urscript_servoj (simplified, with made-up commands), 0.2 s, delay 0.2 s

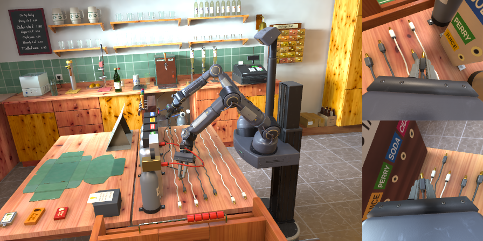R joints 10 33 -3 87 -67 37 102, 604 -428 159, 44 -44 -79, -88 -41 -26, 15. L joints -2 47 -4 90 -75 51 113, 587 325 72, 28 54 -79, 87 -48 -2, 15. Torso joints 497. Base. Camera 688 1578 823, -9 -94 -33, -99 11 -5
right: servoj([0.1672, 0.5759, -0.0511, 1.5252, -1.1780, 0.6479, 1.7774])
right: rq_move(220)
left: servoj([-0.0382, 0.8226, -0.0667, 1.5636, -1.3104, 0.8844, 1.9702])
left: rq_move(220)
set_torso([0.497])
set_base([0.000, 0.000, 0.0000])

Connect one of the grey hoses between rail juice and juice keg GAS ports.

right: servoj([0.0516, 0.5224, 0.0355, 1.6428, -1.2367, 0.6813, 1.6761])
right: rq_move(255)
left: servoj([-0.0601, 0.7789, -0.0457, 1.6386, -1.3320, 0.9124, 1.7190])
left: rq_move(254)
set_torso([0.496])
set_base([0.000, 0.000, -0.0003])
